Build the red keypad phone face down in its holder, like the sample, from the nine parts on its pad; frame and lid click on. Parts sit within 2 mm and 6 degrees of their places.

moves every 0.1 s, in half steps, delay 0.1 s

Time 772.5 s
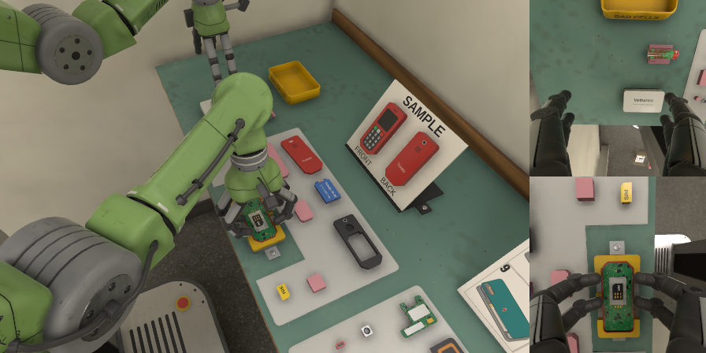C553 R492646339509598481409500458041t518472631i518529630m482529631r482471631e452577282 L465625433500600500541500409126t518574647i518426647m482426647r482574647e417576374

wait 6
R500496497t500507500i500495500m500494500r500506500
R500492494t500512500i500489500m500489500r500511500
R502488489t500511500i500488500m500488500r500512500
R506486476t500499499i500499499m500498499r500502499
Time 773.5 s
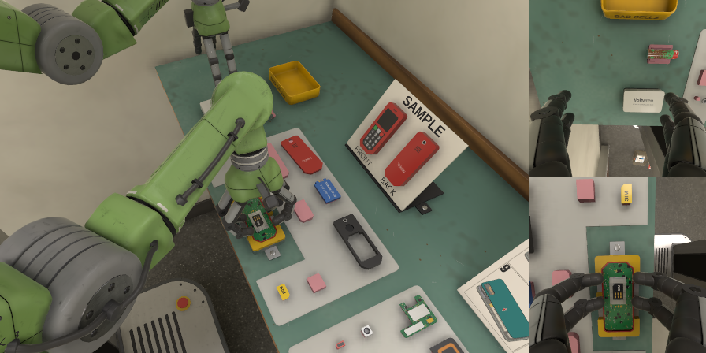C553 R492645338509598481409500458026t518480631i518522630m482522631r482478631e452577281 L465625433500600500541500409126t518574647i518426647m482426647r482574647e417576374

R514488451t500500498i500497497m500496497r500504497
R522492428t500498500i500497500m500498500r500503500
R527498414t500502501i500497501m500497501r500503501
R529502408t500504501i500497502
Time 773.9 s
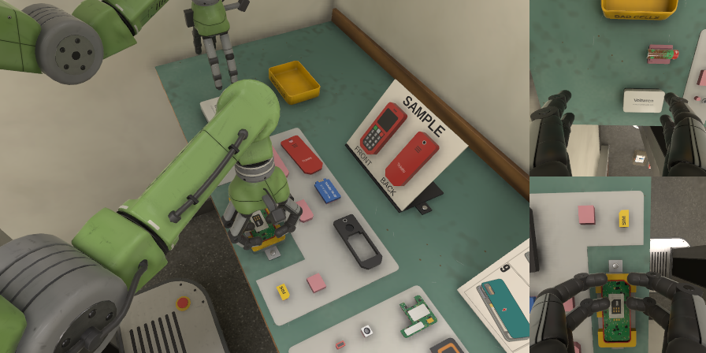C553 R496643327508598482409500458021t518481630i518518629m482517630r482483630e448576273 L465625433500600500541500409126t518574647i518426647m482426647r482574647e417576374

R529504408t500503499i500498499m500497499r500503499
R528506412t500501500i500499500m500499500r500501500
R523506429t500501500i500498499m500497499r500503499
R516506447t500503499i500494498m500494498r500506498
